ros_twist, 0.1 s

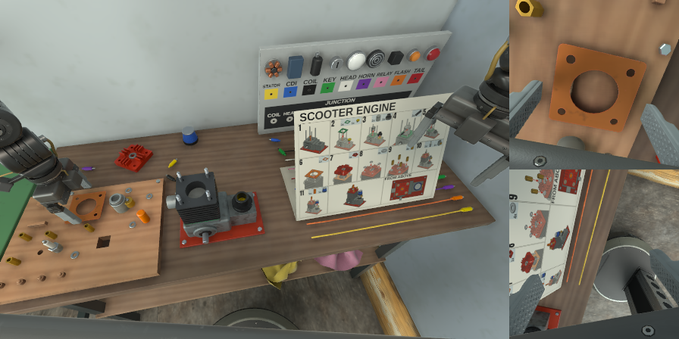R 428 -341 266, 0 0 -100, -76 -65 0, 110. L 426 494 41, 0 0 -100, 97 23 0, 103. Base. Camera 125 4 604, 61 3 -79, 5 -100 0

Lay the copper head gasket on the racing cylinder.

right_twist: {linear: {x: 0.000, y: 0.000, z: 0.000}, angular: {x: 0.00, y: 0.00, z: 0.00}}
right_gripper: {position: 0.110}
left_twist: {linear: {x: -0.001, y: 0.003, z: -0.063}, angular: {x: 0.00, y: 0.00, z: 0.00}}
left_gripper: {position: 0.103}
cmd_vel: {linear: {x: 0.000, y: 0.000}, angular: {z: 0.00}}
